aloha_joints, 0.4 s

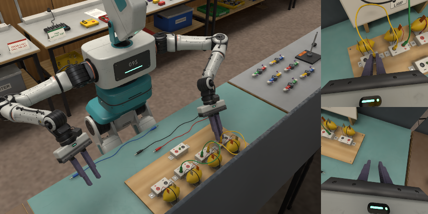R joints 129 99 -119 122 82 -67 14, 450 -419 153, 56 11 -82, 20 -98 0, 30. L joints 92 50 -105 114 54 -58 64, 554 181 62, 56 -12 -82, -21 -98 0, 11. Torso joints 274. Base. Camera 1144 -640 1035, -61 49 -63, 64 77 -2
[1.604, 0.872, -1.828, 1.981, 0.941, -1.015, 1.116, 0.08, 2.249, 1.737, -2.083, 2.132, 1.428, -1.170, 0.237, 0.24, 0.274, 0.000, 0.000, 0.000]

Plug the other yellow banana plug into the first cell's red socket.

[1.587, 0.865, -1.833, 1.966, 0.941, -1.005, 1.113, 0.00, 2.249, 1.732, -2.083, 2.129, 1.430, -1.170, 0.238, 0.24, 0.273, 0.000, 0.000, 0.000]
